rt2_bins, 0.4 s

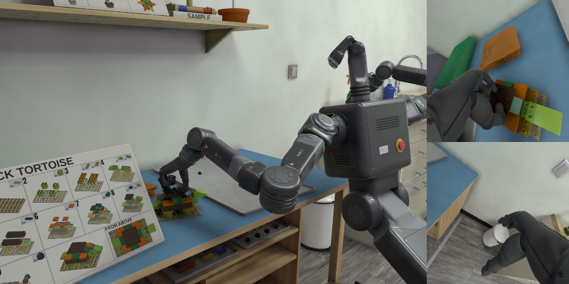R 318 -391 1002, 0 0 -100, 100 0 0, 96, tips 15 -12 123, 21 106 124, 4 106 125, -13 107 122, -28 104 102. L 333 599 814, 1 3 -100, -85 -53 -2, 16, tips 16 -26 105, 17 -68 108, 6 -44 63, -10 -43 56, -22 -42 51. Base. Camera -657 1149 1254, 79 -57 -23, -58 -81 0

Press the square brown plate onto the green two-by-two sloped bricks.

0 129 130 128 128 128 128 0 128 128 128 128 128 128 128 128 128 128 128 128 128 128 128 129 129 146 128 128 128 211 127 136 129 126 119 131 128 128 128 128 128 128 128 128 128 128 128 128
